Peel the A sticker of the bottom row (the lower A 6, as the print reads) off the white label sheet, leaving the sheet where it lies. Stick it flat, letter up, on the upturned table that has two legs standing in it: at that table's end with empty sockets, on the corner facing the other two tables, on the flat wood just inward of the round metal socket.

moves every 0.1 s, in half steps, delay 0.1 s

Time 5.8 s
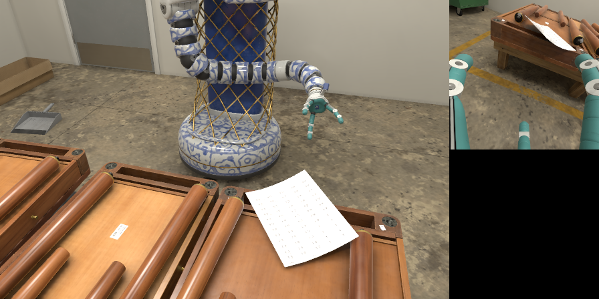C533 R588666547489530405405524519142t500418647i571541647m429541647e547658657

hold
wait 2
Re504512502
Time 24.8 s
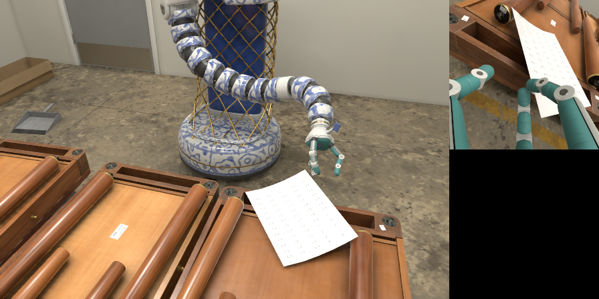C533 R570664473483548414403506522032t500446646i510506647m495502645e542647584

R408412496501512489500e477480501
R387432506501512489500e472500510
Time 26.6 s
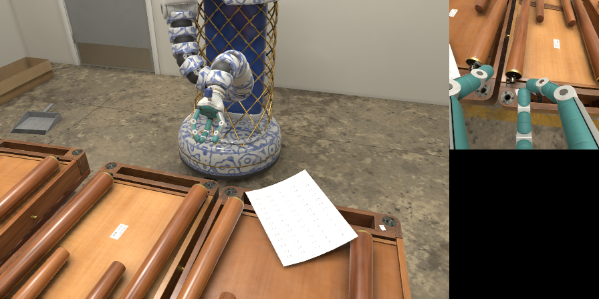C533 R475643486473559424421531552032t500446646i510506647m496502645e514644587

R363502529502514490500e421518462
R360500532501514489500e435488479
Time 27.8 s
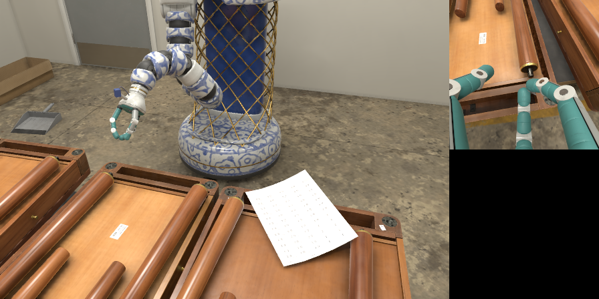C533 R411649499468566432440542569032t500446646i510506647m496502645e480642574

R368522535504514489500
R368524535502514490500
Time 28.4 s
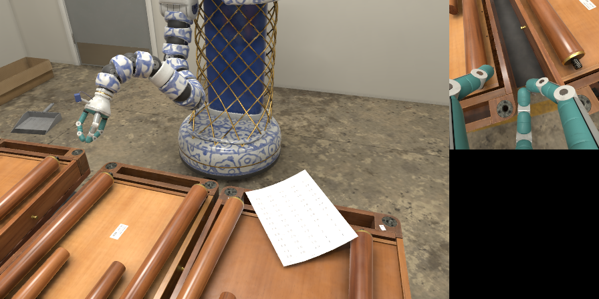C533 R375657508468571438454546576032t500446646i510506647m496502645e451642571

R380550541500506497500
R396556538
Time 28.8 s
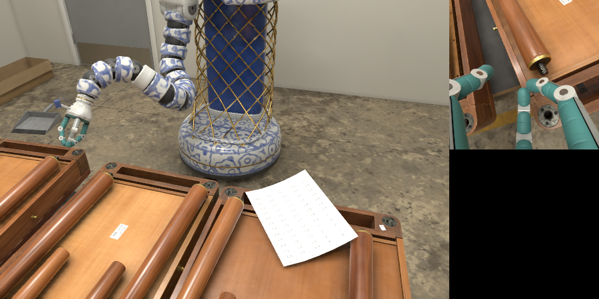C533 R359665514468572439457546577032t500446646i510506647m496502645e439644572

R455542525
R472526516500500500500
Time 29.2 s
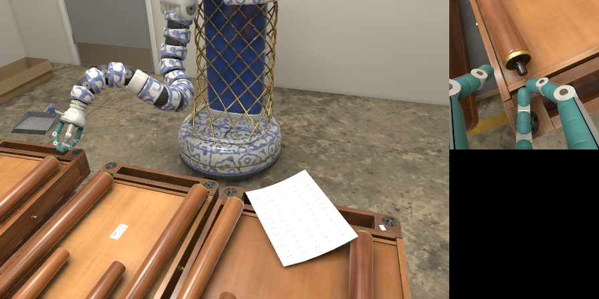C533 R351672518468572439457546577032t500446646i510506647m496502645e432649576

hold
hold
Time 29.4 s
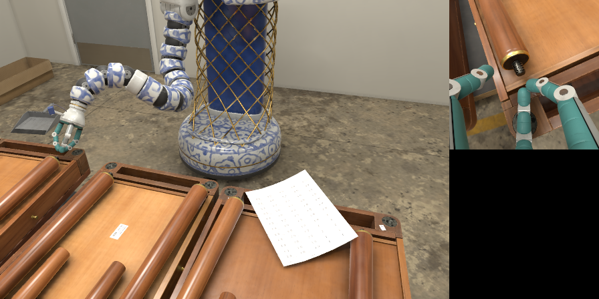C533 R351672518468572439457546577032t500446646i510506647m496502645e432649576

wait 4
R503498500
hold
hold
hold
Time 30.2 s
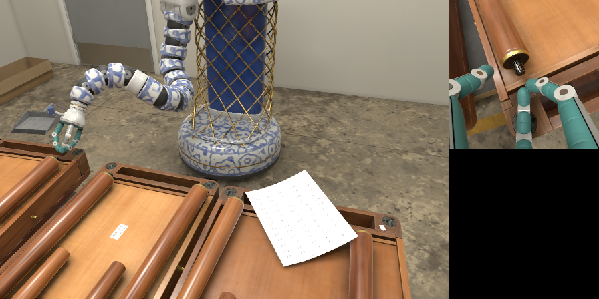C533 R351672518468572439457546577032t500446646i510506647m496502645e432649576

Rt500508500i503502500m496503502
hold
Rt500508500
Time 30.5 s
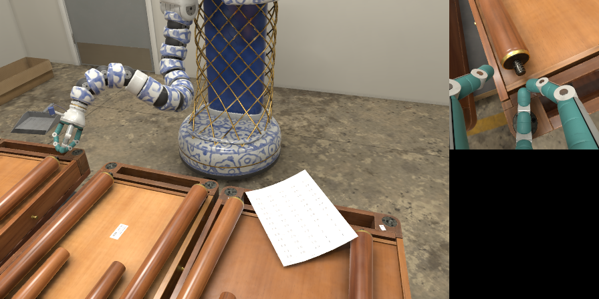C533 R351672518468572439457546577031t500447647i511506647m495503645e432649576

Rm498501501
hold
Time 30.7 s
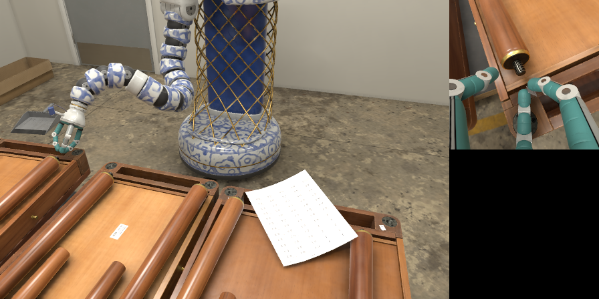C533 R351672518468572439457546577031t500454647i513507647m492505646e432649576

hold
hold
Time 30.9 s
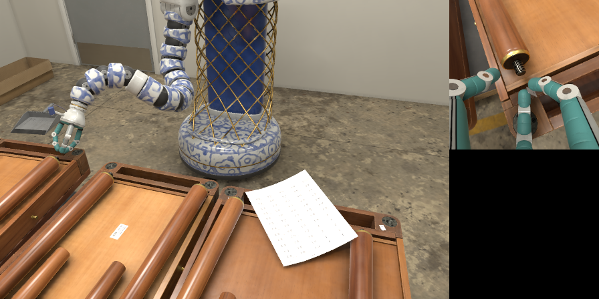C533 R351672518468572439457546577031t500455647i513508647m492505647e432649576

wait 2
R504504499499502498500
R509512498
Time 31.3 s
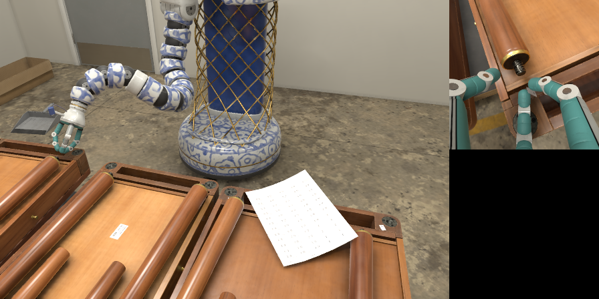C533 R351672518468572439457546577031t500455647i513508647m492505647e432649576

R509516498497504497500
R504516499497504497500
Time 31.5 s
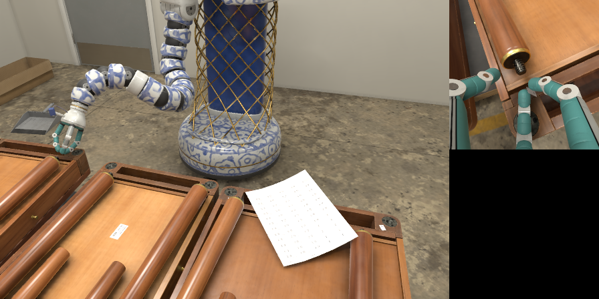C533 R351674517468572439458547577031t500455647i513508647m492505647e432649576

R504512502498508494500e501516504
R507508502495510491500e498518504
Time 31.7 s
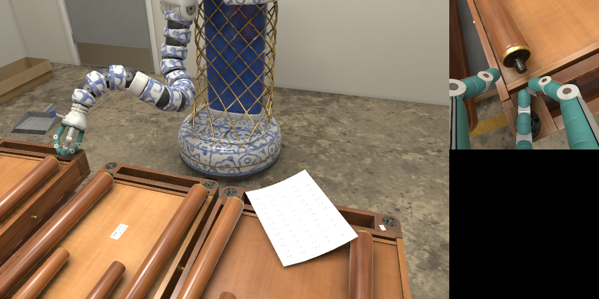C533 R352675517468572439460548578031t500455647i513508647m492505647e433651577

R510506502493516485500e500520506
R508504501490522482500e505510503
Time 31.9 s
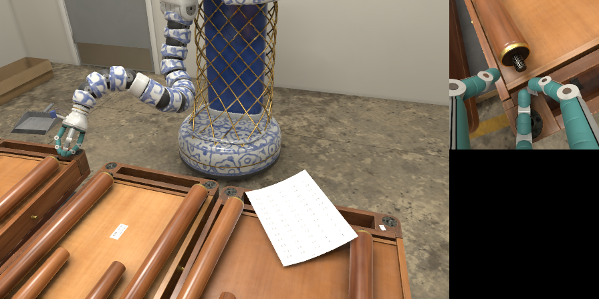C533 R353676517468572439465551578031t500455647i513508647m492505647e433652577

R507502502488526479500
R505502503486528478500e507502502
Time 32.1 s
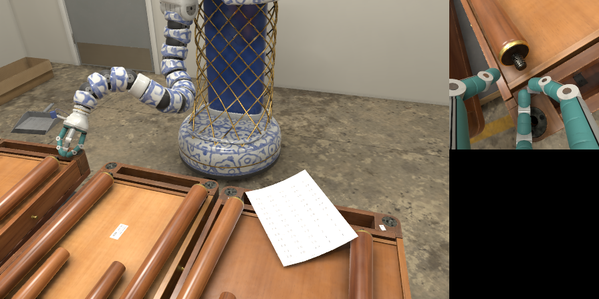C533 R353677517468572439471554579031t500455647i513508647m492505647e434653577

R503502503487530475500e500508503
R503502503487530475500
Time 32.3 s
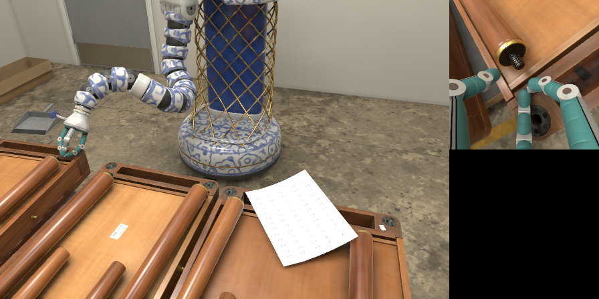C533 R353677518468572438481559579031t500455647i513508647m492505647e435652577

R501498502490522482500
hold
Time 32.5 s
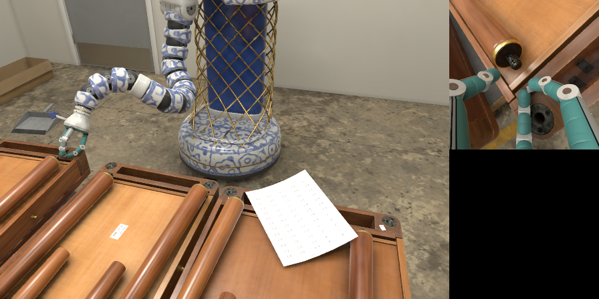C533 R354678518468572439494563577031t500455647i513508647m492505647e435653577

hold
hold
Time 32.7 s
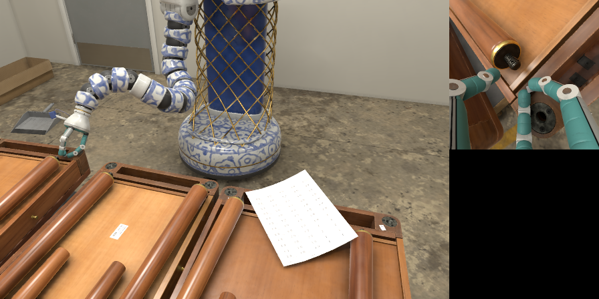C533 R353677518468572439496564577031t500455647i513508647m492505647e435653577

hold
hold
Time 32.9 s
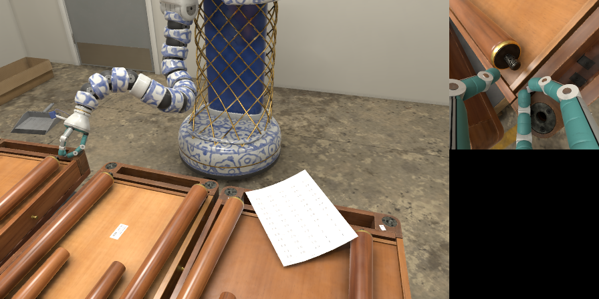C533 R353677518468572439497564577031t500455647i513508647m492505647e435653577

R503500500495512491500e500504500
R502500499489522481500e494512502
R502502499485532473500
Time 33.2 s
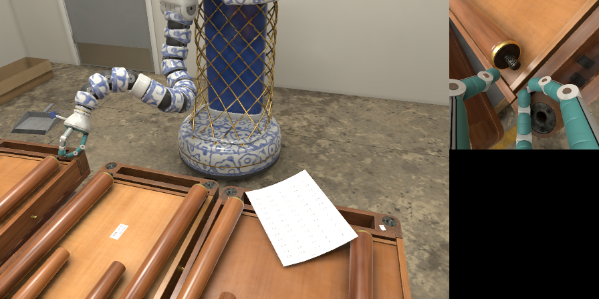C533 R354677518468572439498564577031t500455647i513508647m492505647e435653577

R502502499483536470500e502498499
R500500500484536469500e498502501
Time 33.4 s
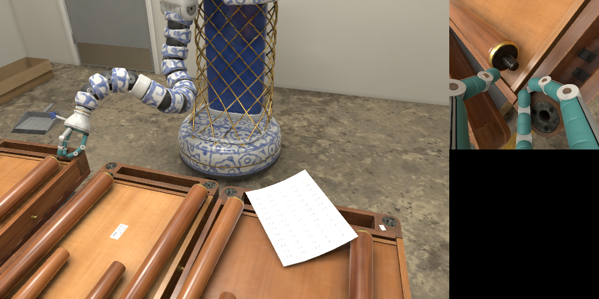C533 R354678518468572439513568573031t500455647i514507647m491505647e435653577

R502500499486534470500e496506501
R502500499489524478500i499502500m501499499
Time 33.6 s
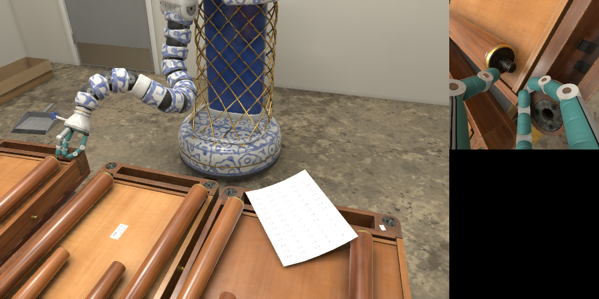C533 R354678518467572439523569569031t500455647i514507646m491505647e435653578

Ri498504501
Ri497507501
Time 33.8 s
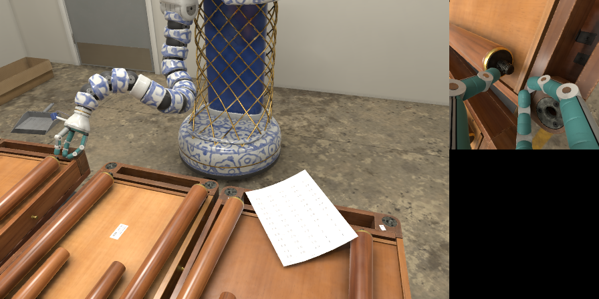C533 R354678517468572439535569563031t500455647i514505646m491506647e434654578

R501500502i496510501
Ri496512501m500499500
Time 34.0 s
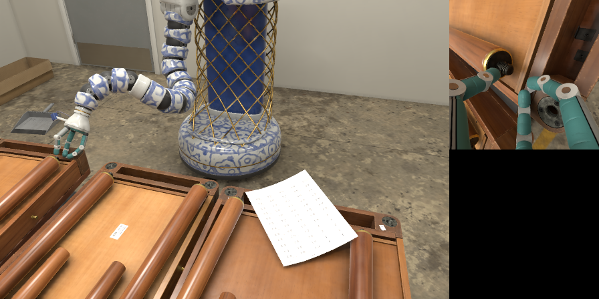C533 R354678518468572439537569562031t500455647i514505647m491506647e434654578

hold
Ri500511501
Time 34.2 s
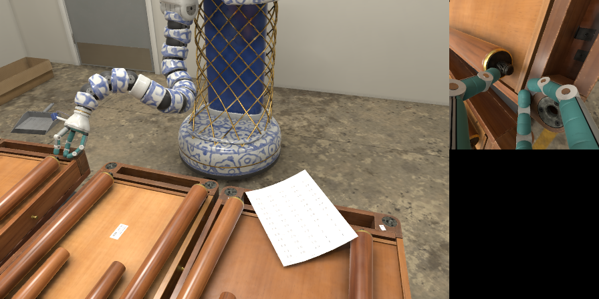C533 R354678518468572439537569562030t500455647i511507646m491505646e434654578

Ri503510502
R503500500500500500500i505510502
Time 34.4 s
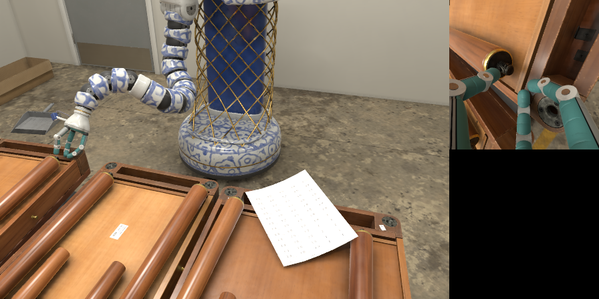C533 R354678518468572439537569562030t500455647i511508646m491505647e434654578

R501494502499502498500i507510503
R504492499497504497500i509509503
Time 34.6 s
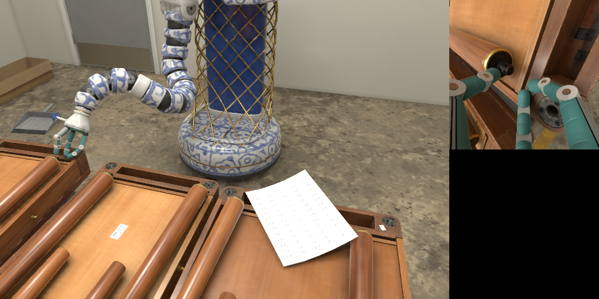C533 R354678517468572438537569562031t500455647i512509646m491505647e435653577

R510492497498508494500i509507504
R513494494496510493500i509505503
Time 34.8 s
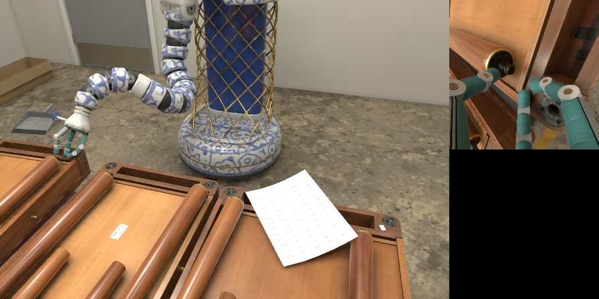C533 R354677517468572438538569561032t500455647i513510647m491505647e435653577

R512498495i506502503
R509504498i501499501
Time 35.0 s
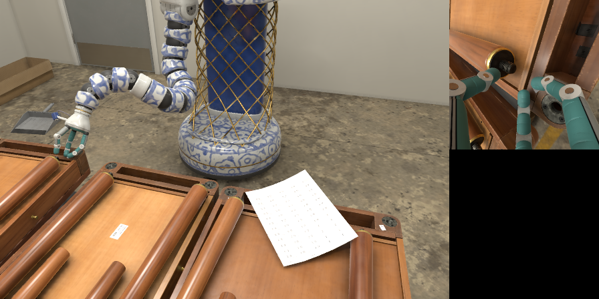C533 R355677517468572439541569559035t500455647i517511648m491505647e436652577

R506508498i495496499
R504508499i492496498
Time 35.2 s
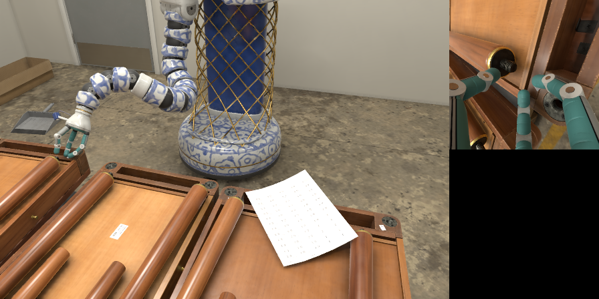C533 R355677517467572439543569558035t500455647i519509649m491505647e437652577

Ri493497498
Ri495498499
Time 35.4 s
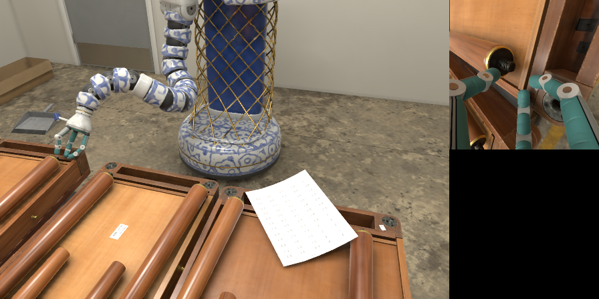C533 R355678517468572439543569558031t500455647i514505647m491505647e437652577

hold
Ri498499500
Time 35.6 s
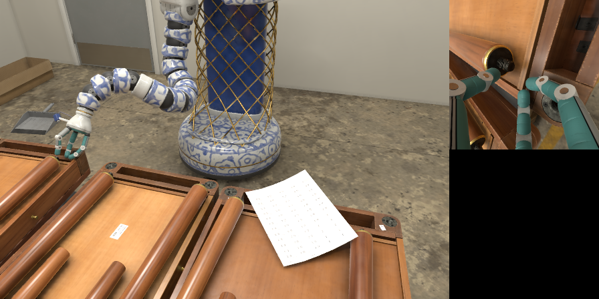C533 R356678516468572439543569558029t500455647i512504647m491505647e437652577

hold
R502494499
R502488499
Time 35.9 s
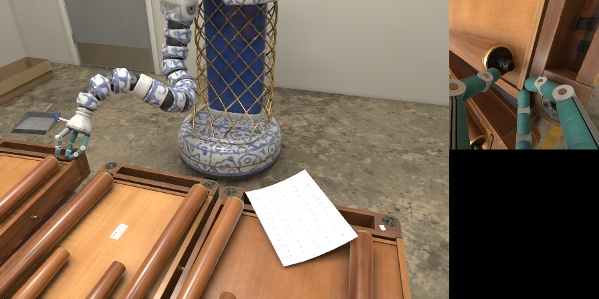C533 R356678516468572439543569558028t500455647i510504647m491505647e437652577

R498478504501498502500
R492464512502492506500
